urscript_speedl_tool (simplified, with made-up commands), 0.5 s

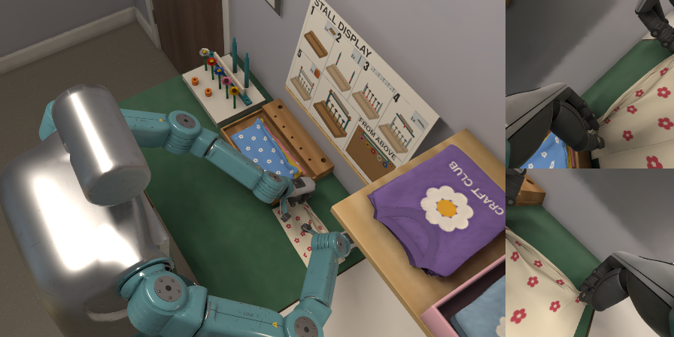R 288 1371 538, 0 100 0, 85 0 53, 0, tips 14 34 123, 21 45 124, 5 44 124. L 179 1373 702, 11 99 7, -84 13 -52, 10, tips 10 -12 124, 19 -31 114, 5 -42 119. Base. Camera 1399, 1 86 51, 100 -2 0

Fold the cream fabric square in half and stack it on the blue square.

right: speedl(in_tool([0.000, 0.000, 0.000, 0.00, 0.00, 0.00]), a=5)
right: rq_move(255)
right: set_thumb([0.000, 0.000, 0.000])
right: set_index([0.000, 0.000, 0.000])
right: set_middle([0.000, 0.000, 0.000])
left: speedl(in_tool([-0.003, 0.010, 0.000, 0.12, 0.00, 0.00]), a=5)
left: rq_move(227)
left: set_thumb([0.000, 0.000, 0.000])
left: set_index([0.000, 0.000, 0.000])
left: set_middle([0.000, 0.000, 0.000])
set_base([0.000, 0.000, 0.000])
